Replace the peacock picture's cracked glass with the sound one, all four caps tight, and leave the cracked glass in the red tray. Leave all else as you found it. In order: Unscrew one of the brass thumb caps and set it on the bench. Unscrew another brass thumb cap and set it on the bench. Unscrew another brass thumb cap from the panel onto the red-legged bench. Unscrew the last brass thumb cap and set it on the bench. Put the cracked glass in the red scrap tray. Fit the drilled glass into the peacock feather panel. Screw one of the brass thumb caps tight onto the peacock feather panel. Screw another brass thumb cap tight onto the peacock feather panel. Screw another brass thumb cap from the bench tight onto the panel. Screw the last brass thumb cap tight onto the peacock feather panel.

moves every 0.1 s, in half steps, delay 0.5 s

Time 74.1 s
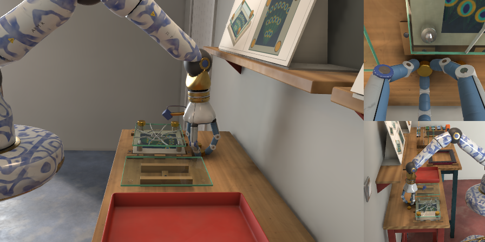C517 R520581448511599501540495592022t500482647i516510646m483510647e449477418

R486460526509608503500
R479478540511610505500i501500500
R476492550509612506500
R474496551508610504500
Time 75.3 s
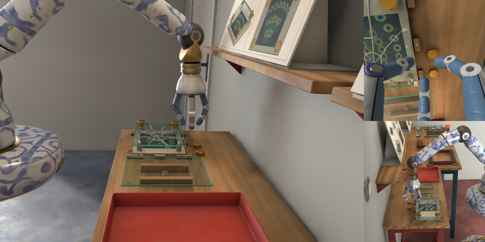C517 R511565465507600501582495443038t500473647i523513646m477513647e438469437

R474508548502610503500
R481522539499606503500
R486532526499594503500
R493532512500576500500
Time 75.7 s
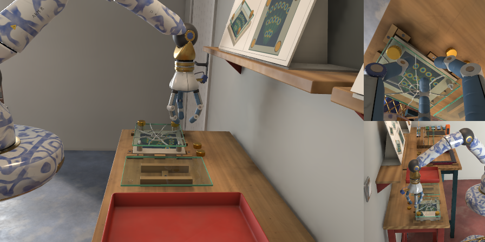C517 R505565476504600500515500401038t500473647i523513646m477513647e435470446

R499524503500550500500
R500512500500522500500
hold
hold
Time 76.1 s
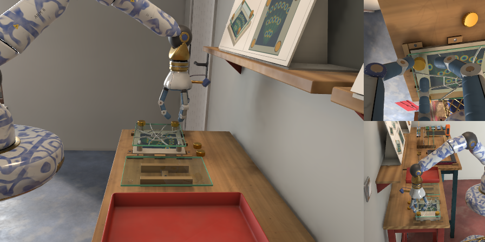C517 R500567486501600500440501420038t500473647i523513646m477513647e431473455

hold
Rt500505500i496498500m504498500e496502508
hold
Rt500505500i496498500m504498500e495504511
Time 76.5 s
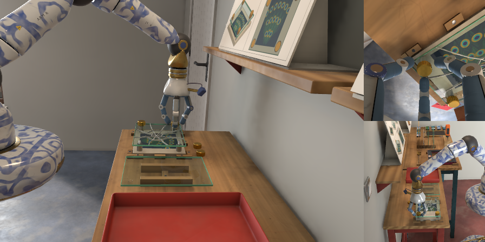C517 R500572488501600500414500449038t500473647i523513646m477513647e431475459

R501500497500498500500t500505500i496498500m504497500
Rt500505500i496498500m504497500
Rt500505500i496498500m504497500
R500500500500498500500t500501500i496498500m505498500
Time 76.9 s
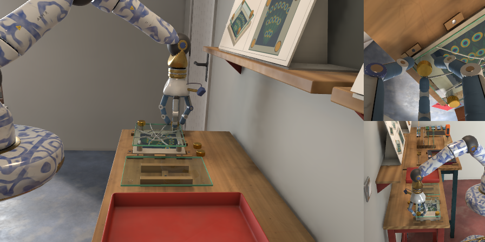C517 R499572488501600500414501449037t500474647i523513646m477513647e430475460

R500500500500496500500i496497500m501500500
R500500500500484500500t500505498i496497498m505497498
R500500500500470500500t500512495i489493494m512493493
R500500500500454500500t500517492i483490489m519489489
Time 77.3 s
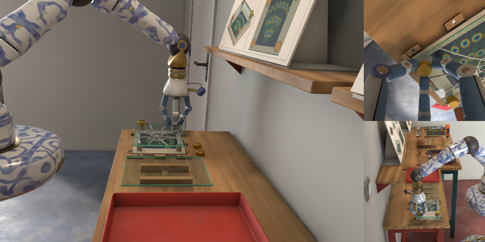C517 R499572488501600500415501448025t500480647i518510647m482510647e430476461

R500500500500438500500t500513494i487491492m516492492
R499500498500422500500
R499498498500408500500t500513494i487491492m516492491
R499498498500398500500t500515493i484490491m517490490
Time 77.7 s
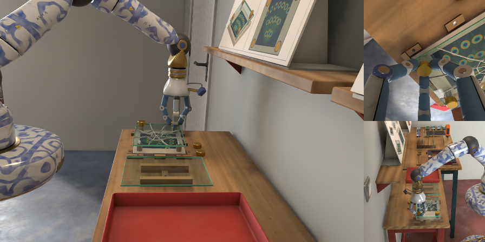C517 R499572488501600500417501444022t500481647i516509647m483509647e430476461

R500500500500390500500t500516492i482489489m519489489
R500500500500384500500t500517491i481489488m520489488
R499498498501384502500
R501498497500384500500
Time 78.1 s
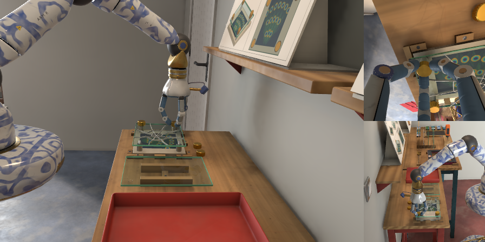C517 R499572488501600500449500414019t500483647i515509646m484509646e432475458

R501498497500384500500
R499498498500384500500
R500500500498386501500
R500498500500384500500
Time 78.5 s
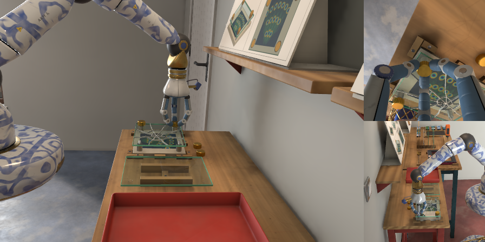C517 R499572488501600500525500403019t500483646i515509646m485509646e434474453

R502498499500384500500t500516492m519488488
R502500499500384500500
R500498500500384500500
R500498500500384500500
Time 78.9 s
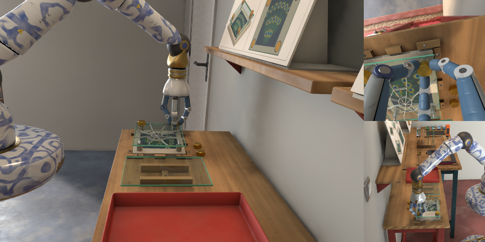C517 R499572488501600500589499454019t500483646i515509646m485509646e437474448

R500500500498384501500
R500500500498386501500
R500498500501384502500
R500498500501384502500
